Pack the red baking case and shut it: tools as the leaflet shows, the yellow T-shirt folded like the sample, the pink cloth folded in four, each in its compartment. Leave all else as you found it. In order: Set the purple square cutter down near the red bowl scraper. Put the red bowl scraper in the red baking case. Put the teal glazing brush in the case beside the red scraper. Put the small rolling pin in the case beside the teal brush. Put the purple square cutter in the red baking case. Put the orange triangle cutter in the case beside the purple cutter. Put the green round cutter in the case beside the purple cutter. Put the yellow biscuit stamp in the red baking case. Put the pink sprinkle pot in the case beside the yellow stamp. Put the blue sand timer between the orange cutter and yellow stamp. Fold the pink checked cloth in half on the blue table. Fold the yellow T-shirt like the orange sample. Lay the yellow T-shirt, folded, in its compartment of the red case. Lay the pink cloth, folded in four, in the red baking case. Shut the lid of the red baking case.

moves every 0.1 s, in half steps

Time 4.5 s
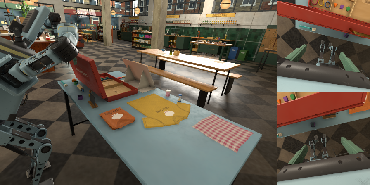C524 R386563501500600499564500423110e410530432 L332546570500600500564500423110e267518602

hold
B497497500
B488491500
B476483500
B466476500
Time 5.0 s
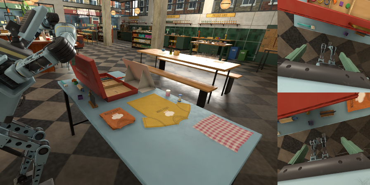C524 R384564493499600499564500423110e409530426 L330546563500600499564500423110e266519596

B461472500
B460471500
B463473500
B470478500
B480485500
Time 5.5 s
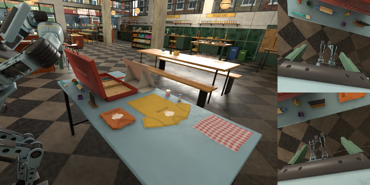C524 R377563468500600500564500423110e403530402 L323546537500600500564500423110e259518572

B491493500
hold
hold
hold
hold
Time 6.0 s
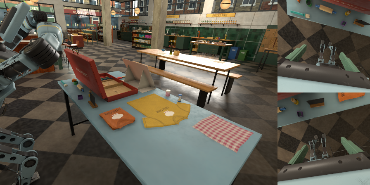C524 R377564468500600499564500423110e402530399 L323546538500600500564500423110e259518569

hold
hold
hold
R500516513501500497500
R498534528503502496493
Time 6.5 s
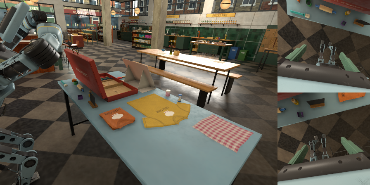C524 R377566469501600500564500423110e402531400 L323546537500600500564500423110e259518569

R497550544504504496500
R497562553507504492495
R497566555506504490500
R497566555506504490495e504512547
R497566557507504492500e502514548
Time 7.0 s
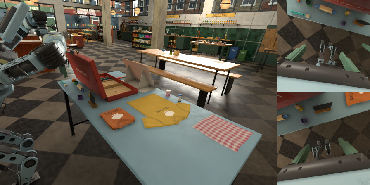C524 R377583484508600505560499420095e404534411 L323546537500600500564500423110e259518569

R497568557507504492496e502518548
R497568557507504492500e499520552
R497566557507504492496
R497566557507504492500
R497566557507504492495
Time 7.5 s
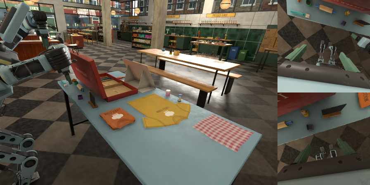C524 R376602500516598510557499418082e404540426 L323546537500600500564500423110e259519569

R497566555507504492500
R497566555506504490496e488524555
R497566557506504490500e484524557
R497564557509504491496
R498566555507504492500
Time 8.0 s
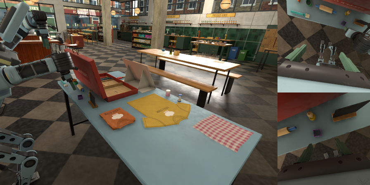C524 R375620515525596515553499415074e400548442 L323546537500600500564500423110e259518569

R497564553507504492500
R497550544505504493500
R499534530504502496500
R501516515
R500504504502500499497
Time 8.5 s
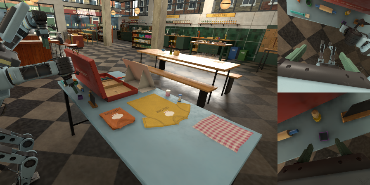C524 R375630524529594517551500414074e396556451 L323546537500600500564500423110e259518569

R501498502502500499497
R500500500500500500500
hold
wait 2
R505506502500502500500
R509516504500504500492e496504506
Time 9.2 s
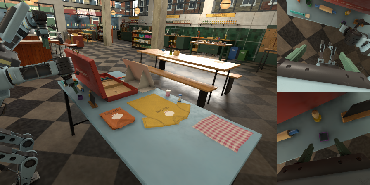C524 R375630524529594517551500414071e396557451 L323546537500600500564500423110e259518569

R512528505500506500500
R513532507499508498495
R513534507502506499500
R513536507502504499497
R513536504
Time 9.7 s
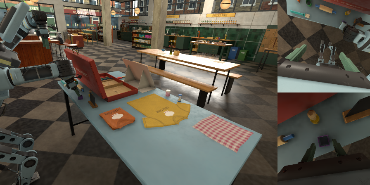C524 R378638526531594516546500411056e395562453 L323546537500600500564500423110e259518569

R512536505
R509528504
R505520502
hold
R501502502
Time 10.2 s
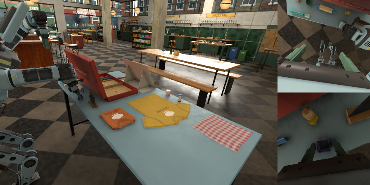C524 R381646527531594516546500411056e395566454 L323546537500600500564500423110e259518569

R500500500500500500466e496494506
hold
R500500500
hold
hold
hold
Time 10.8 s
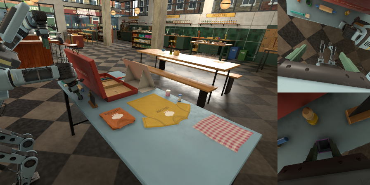C524 R381646527531594516546500411037e395565454 L323546537500600500564500423110e259519569

R496480497 L510518497503500496496
R493460495 L520540495505500493490
R491442491 L531558491510500488500
R490434485498500501500 L540570491511500486494
R490434480499498503500e508456480 L545574491512500485500e529530512
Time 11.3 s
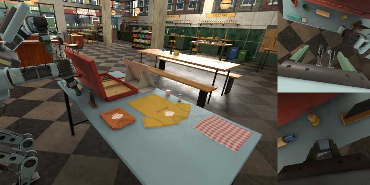C524 R379634525531594516546500411037e396559452 L330558535508600506564500423094e262522571

R490440476499496503500e508456476 L546574493512500485494e532530511
R494446465498494501500 L547572492512500485500
R499448453500494500500 L548570494512500485493
R504450442500494500500 L550570493512500485500
R508454436500494500500 L551568495512500485495
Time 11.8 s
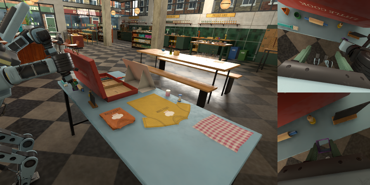C524 R377620515529594518550501414037e401549441 L341576534520597517564500423081e271529572

R510456430498494501500 L552566496512500485500
R512458427498494501500e517470427 L552564496511500486496e540516491
R511462425498494501500 L552564496509500487500
R511466425500494500500 L553564498509500487496
R513470428499494498500 L555564499510500488500
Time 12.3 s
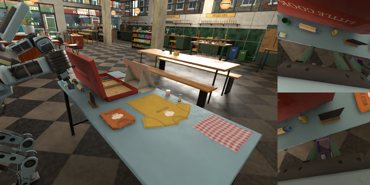C524 R380607493528594520556501417037e406542419 L357596532533590527564500423068e284535570

R514474430497494499500 L558560500510500488496
R514476430498496501500 L562560503510500488500
R512478431500496500500e500496415 L562560503510500488497
R513480428500494500500e494498411 L563558504510500488500
R515480428498494501500 L564556506510500488496
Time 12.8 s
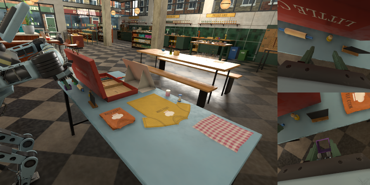C524 R384601474527594521561500420037e406542396 L374613533542584535564500423061e297545565

R515484428498494501500 L566556507508500489500
R516486429500494500500 L564554508508500489500
R514490444 L551540508506498490500
R510494462500498500500 L536526504505500493500
R504498480 L518514504
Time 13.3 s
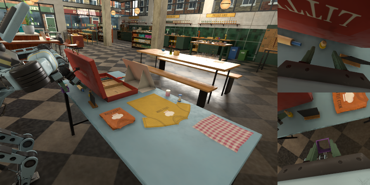C524 R388598457526594523564501423037e402547374 L389625534549577541564500423057e307555558

R502500495 L506504504501500497497
L501500502500500500497
L498500501500500500500
hold
hold
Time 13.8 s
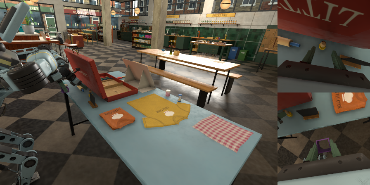C524 R388598457526594522564501423037e402548373 L389626535550576541564500423054e307556558

R500500500
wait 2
L506506504
L511516508500500500497
L513524512
L517528516500500500497
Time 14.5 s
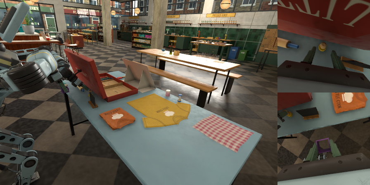C524 R388598457526594522564501423037e402548373 L391629536549577541564500423051e308558558

L520530517
L520530517500498500497
L520530517
L517530516
L513522513
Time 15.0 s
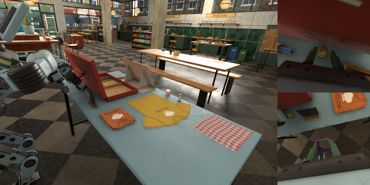C524 R388598457526594522564501423037e402548373 L397638541549577541565500424045e310564556

L509516509
L505506506
hold
L500500500
L500500500500500500466
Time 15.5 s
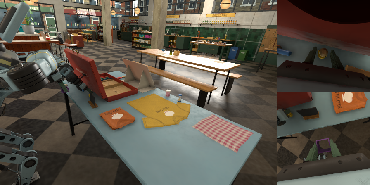C524 R388598457526594522564501423037e402548373 L398639542549577541565500424044e310566555

hold
L500500500
hold
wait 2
L487486488
L472470476
